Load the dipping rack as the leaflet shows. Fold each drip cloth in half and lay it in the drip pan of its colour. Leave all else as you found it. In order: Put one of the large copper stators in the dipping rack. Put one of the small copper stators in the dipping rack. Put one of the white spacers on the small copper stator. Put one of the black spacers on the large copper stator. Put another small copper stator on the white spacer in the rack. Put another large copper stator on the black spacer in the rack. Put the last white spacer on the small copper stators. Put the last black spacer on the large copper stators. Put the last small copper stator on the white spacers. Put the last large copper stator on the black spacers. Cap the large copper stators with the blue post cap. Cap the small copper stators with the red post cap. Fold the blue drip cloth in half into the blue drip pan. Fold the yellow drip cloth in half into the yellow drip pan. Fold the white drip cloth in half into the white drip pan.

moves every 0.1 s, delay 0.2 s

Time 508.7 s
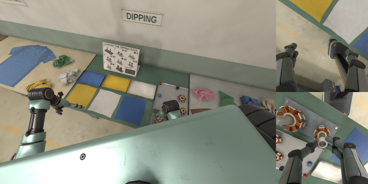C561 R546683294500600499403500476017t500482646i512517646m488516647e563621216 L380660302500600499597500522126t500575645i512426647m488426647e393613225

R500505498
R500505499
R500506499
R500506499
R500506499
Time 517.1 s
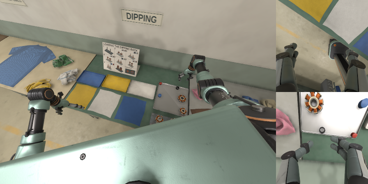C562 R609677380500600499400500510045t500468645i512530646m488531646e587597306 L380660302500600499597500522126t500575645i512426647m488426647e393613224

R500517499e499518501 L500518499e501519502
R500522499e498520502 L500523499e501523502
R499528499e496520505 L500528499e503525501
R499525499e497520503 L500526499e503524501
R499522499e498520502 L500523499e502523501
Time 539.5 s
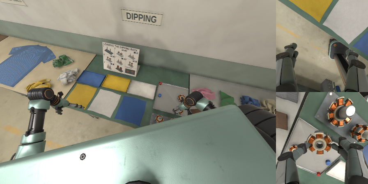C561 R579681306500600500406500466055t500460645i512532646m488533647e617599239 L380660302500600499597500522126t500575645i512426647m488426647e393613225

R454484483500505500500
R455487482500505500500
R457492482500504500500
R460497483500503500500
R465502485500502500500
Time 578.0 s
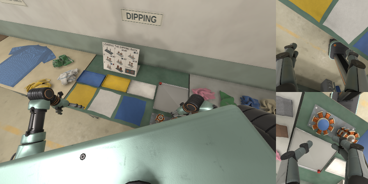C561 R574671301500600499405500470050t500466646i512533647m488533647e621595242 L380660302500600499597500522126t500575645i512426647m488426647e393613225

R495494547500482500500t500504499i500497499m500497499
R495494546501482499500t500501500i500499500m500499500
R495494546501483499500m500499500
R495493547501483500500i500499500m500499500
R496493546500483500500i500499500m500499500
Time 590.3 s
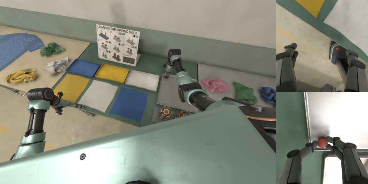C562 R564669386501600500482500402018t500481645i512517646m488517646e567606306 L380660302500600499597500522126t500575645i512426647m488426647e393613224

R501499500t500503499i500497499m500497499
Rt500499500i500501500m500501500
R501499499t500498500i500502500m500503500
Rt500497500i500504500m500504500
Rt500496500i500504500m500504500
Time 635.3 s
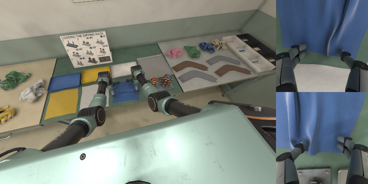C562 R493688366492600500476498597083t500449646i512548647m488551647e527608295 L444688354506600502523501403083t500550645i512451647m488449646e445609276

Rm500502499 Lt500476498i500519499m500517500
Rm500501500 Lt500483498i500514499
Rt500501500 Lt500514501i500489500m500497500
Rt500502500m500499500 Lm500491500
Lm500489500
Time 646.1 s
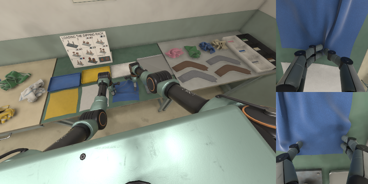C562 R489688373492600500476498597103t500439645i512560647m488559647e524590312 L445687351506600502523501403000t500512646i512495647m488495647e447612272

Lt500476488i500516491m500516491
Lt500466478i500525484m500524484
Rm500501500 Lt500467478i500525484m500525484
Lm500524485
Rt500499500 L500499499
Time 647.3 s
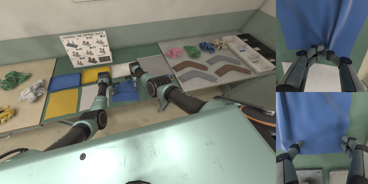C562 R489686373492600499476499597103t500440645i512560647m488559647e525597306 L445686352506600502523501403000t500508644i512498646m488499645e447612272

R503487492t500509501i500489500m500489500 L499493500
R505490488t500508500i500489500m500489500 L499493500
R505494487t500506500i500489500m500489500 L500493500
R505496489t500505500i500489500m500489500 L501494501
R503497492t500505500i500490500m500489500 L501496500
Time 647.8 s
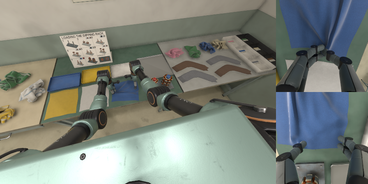C562 R491680369492600499476499597078t500451646i512547647m488547647e526606297 L444683353506600502523501403000t500508644i512498646m488499645e447611273

R502498494t500506500i500495500m500495500
Rt500507500i500496500m500496500 L500498499
Rt500499500m500497500
Rt500508499i500490499m500490499
Rt500504500i500499500m500499500 L500499499
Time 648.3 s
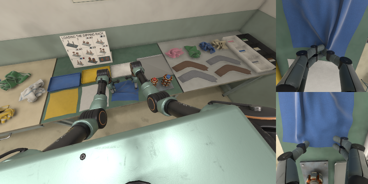C562 R492680367492600499476499597060t500459646i512537647m488537647e526609294 L445682353506600502523501403000t500508644i512498646m488499645e447611273

Rt500509499i500494499m500495499
Rt500501500i500503500m500504500
Rt500496500i500507500m500507500
R501500498t500493500i500509500m500509500 L500499499
R501500497499500500500t500497500i500505500m500504500 L500500500
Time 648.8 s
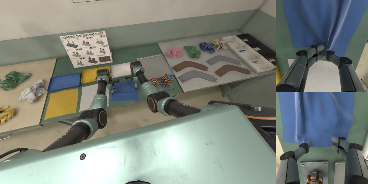C562 R492680367492600499476499597050t500465645i512532646m488532646e526609294 L445682353506600502523501403000t500508644i512498646m488499645e447611273

R502501495498500501500t500491500i500510500m500510500 L500501501
R502502493498499501500t500496500i500505500m500505500 L500502501
R503504491497499501500t500488500i500512500m500512500 L499503502
R503503491497500501500t500483500i500517500m500517500 L499503502
R504503491498500501500t500476500i500522500m500523500 L499503502500500499500
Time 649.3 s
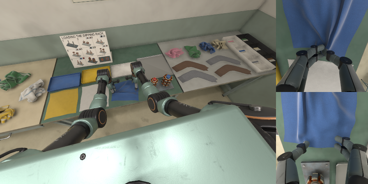C562 R492681365491600497475501597071t500456645i512544647m488544647e527609294 L444683354506600502523501403000t500508644i512498646m488499645e447610274

R503505490498500501500t500483500i500518500 L500503502
R503506490t500489499 L499503503
R503507492 L499503502
R502506494 L499503501
R501505495m500501500 L500502502
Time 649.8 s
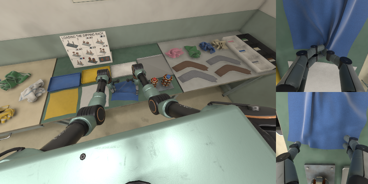C562 R494684360490599493475504597118t500432646i512567647m488567647e528612291 L444685356507600502523500403000t500508644i512498646m488499645e445608277

R501503496
R501502497 L500500500
R500500499t500501501
hold
hold
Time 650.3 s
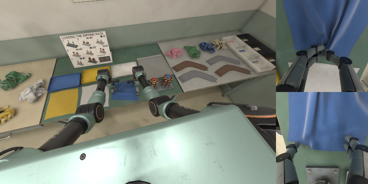C562 R494686359490599493475504597121t500430645i512568647m488568647e528612290 L444686357507600502523500403000t500508644i512499646m488499645e444606279

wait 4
R500500499
hold
R500501499
hold
hold
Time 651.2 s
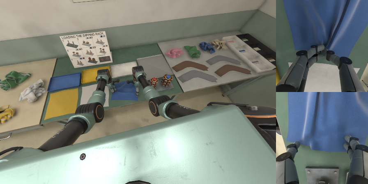C562 R494687359490599493475504597120t500431646i512568647m488568647e528612291 L444686357507600502523500403000t500508644i512499646m488499645e444606279

R500500501
R499501503
R499500505
R499501505
R499501506m500502499
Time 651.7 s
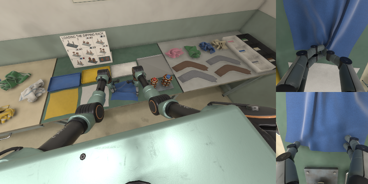C562 R494687360490599493475504597119t500431646i512568647m488566647e528611293 L444686357507600502523500403000t500508644i512499646m488499645e444606279

R499501506m500504499
R499500506m500506499
R499500506m500507499
R499500506m500504499
R499499506m500503499
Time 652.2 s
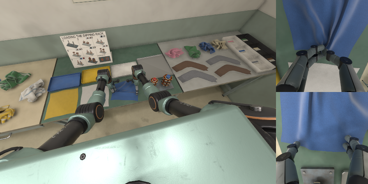C562 R493687364490599494475504597119t500431646i512568647m488567647e528608297 L444686357507600502523500403000t500508644i512499646m488499645e444606279

R499500506 L501500499
R499500505
R499499505
R499499505m500503499
R499499505
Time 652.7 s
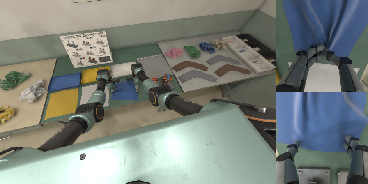C562 R492687367490599493475504597120t500431646i512568647m488568647e527603302 L444686357507600502523500403000t500508644i512499646m488499645e444606279

R499500506
R499499504m500501500
hold
hold
Rm500502499
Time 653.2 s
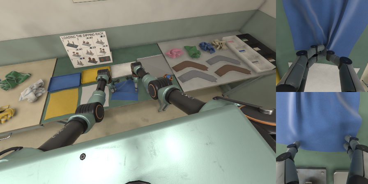C562 R491687370490599494475504597119t500431646i512568647m488567647e527597308 L444686357507600502523500403000t500508644i512499646m488499645e444606279

Rm500503499
R501500497
R501500497500500499500
R500501497502500498500
R499502497503500497500m500503499
R499502497503500497500m500504499
R500501497503500498500
hold
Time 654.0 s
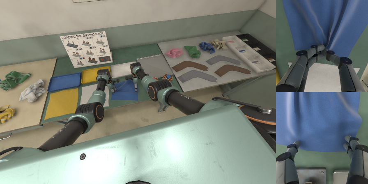C562 R491688370493600497476501597119t500431646i512568647m488567647e526600305 L444686357507600502523500403000t500508644i512499646m488499645e444606279

hold
R500500498m500499501
R500500498m500497501
R500501497t500504501i500497501m500495502
Rt500512502i500491502m500489503
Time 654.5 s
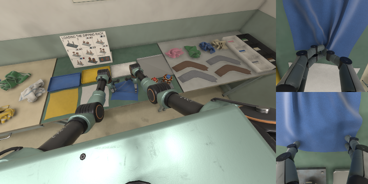C562 R491688370494600499476500597121t500431646i512568647m488570646e526601303 L444686357507600502523500403000t500508644i512499646m488499645e444606279

R501501496t500524503i500482503m500480504
R501501495t500537502i500473503m500469504
R501502495t500537499i500473501m500469502
R501503495t500532497i500479499m500473500
R502504495t500523495i500486498m500478498
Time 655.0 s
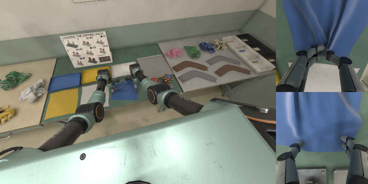C561 R491688370494600499476499597086t500449648i512549650m488556649e526602302 L444686357507600502523500403000t500508644i512499646m488499645e444606280

R502503493t500511495i500490496m500479496
R502502491t500500498i500497497m500485497
R502502491t500489501i500504499m500493499
R502501493t500485502i500509500m500501500
R502500494t500483502i500511501m500505500
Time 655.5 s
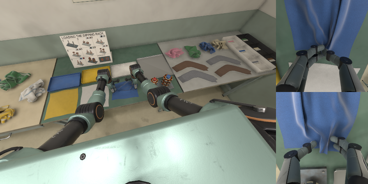C562 R491688368494600500476498597040t500476643i512530646m488536647e526605299 L444686357507600502523500403000t500508644i512499646m488499645e444606279

R502501494t500490501i500507500m500502500
R501501495t500492500i500506500m500503500
R501500495t500492500i500506500m500506500
R502500495t500488500m500507500
R501500495i500507500m500510500
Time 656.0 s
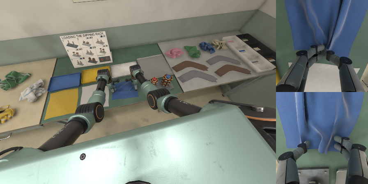C562 R492688367494600500476499597066t500459646i512541647m488542646e526606297 L444686357507600502523500403000t500508644i512499646m488499645e444606279

R501500496t500498500i500502500m500506500
R501501496t500501500i500503500m500508500
R501501496t500502500i500499500m500504500
R501501496t500504500i500498500m500498501
R501501496t500508500i500495500m500493501
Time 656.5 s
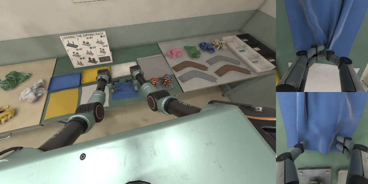C562 R492688366494600500476499597080t500451646i512547647m488548646e526608296 L444686357507600502523500403000t500508644i512499646m488499645e444606279

R501501496t500516499i500488499m500486500
R502502495t500524496i500482498m500478498
R502502494t500533491i500474495m500468495
R502502493t500524493
R501501494t500510497i500489498m500482497
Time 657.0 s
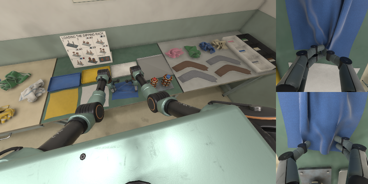C562 R492688365494600500476498597050t500470644i512533646m488540646e526609294 L444686357507600502523500403000t500508644i512499646m488499645e444606279

R501500495t500490504i500506502m500502501
Rt500475507i500519504m500517504
Rt500474506i500521504m500520504
Ri500517502m500522503
Rt500488501i500512501m500520502
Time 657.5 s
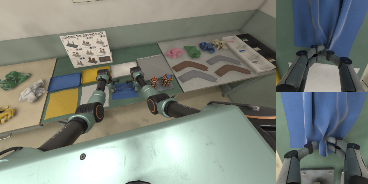C562 R493689363494600499476499597036t500472644i512528645m488524644e526610293 L444686357507600502523500403000t500508644i512499646m488499645e444606279

Rt500492500i500510500m500519501
Rt500493500m500518501
Rm500517501
Rt500498500m500516501
Rt500504500i500497500m500500501
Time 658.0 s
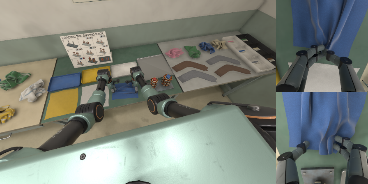C561 R493688363494600500476499597067t500456645i512543647m488538646e526610293 L444686357507600502523500403000t500508644i512499646m488499645e444606280

Rt500511499i500491500m500492500
Rt500518498i500485499m500486499
Rt500519497i500485498m500485498
Rt500512498m500487499
Rt500505500i500493500m500488500
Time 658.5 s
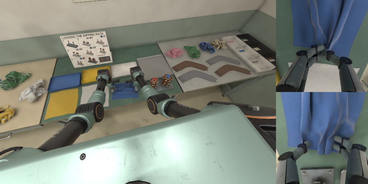C562 R492688364494600500476498597050t500468644i512535646m488535646e526610293 L444686357507600502523500403000t500508644i512499646m488499645e444606279

hold
Rt500499501i500499501m500493500
hold
Rt500498501m500494500
Rt500498501m500495500
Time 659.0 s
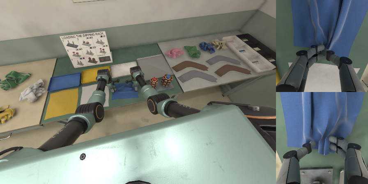C562 R492688364494600500476498597036t500474645i512526646m488527646e526610293 L444686357507600502523500403000t500508644i512499646m488499645e444606279

Rt500498501
Ri500501501
Rt500499500
Rt500499500m500496500
hold
R501502498t500498500i500501500m500497500
R500502501498500500500t500493501i500506500m500503501
R500502505m500506500
R499502508t500485501i500515500m500517501
R499502509t500495500i500506500m500512501
R500502507t500488500i500515500m500523501
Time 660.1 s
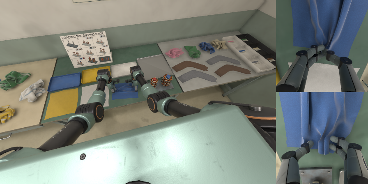C561 R492688365494600499476500597044t500467646i512531646m488525645e526607297 L444686357507600502523500403000t500508644i512499646m488499645e444606280

R500502504t500495499i500509500m500518501
Rt500488499i500518500m500528500
R500502502t500494499i500511500m500522500
R500501503t500492500i500516499m500528499
Rt500497500i500513499m500526499
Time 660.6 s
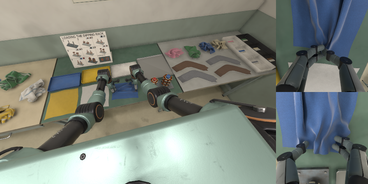C561 R492688368494600499476500597071t500453645i512544646m488539645e526604301 L444686358507600502523500403000t500508644i512499646m488499645e444606280

Ri500511499m500523498
R501500500i500499500
R501497499i500494501m500510499
R501494499t500506500i500495501m500496501
Rt500514500i500492501m500482503
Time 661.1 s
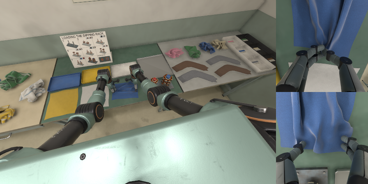C562 R491688369494600499476500597096t500448645i512557646m488565644e526603301 L444686357507600502523500403000t500508644i512499646m488499645e444606279

R500497498t500524499i500485501m500473503
Rt500532494i500476499m500467500
Rt500488501i500502500m500498500
Rt500478501
hold
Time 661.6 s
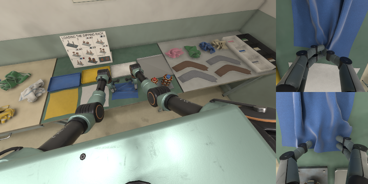C562 R492687368494600499476500597044t500475643i512537647m488537647e526604300 L444686357507600502523500403000t500508644i512499646m488499645e444606279

hold
Rt500497500
hold
hold
hold
hold
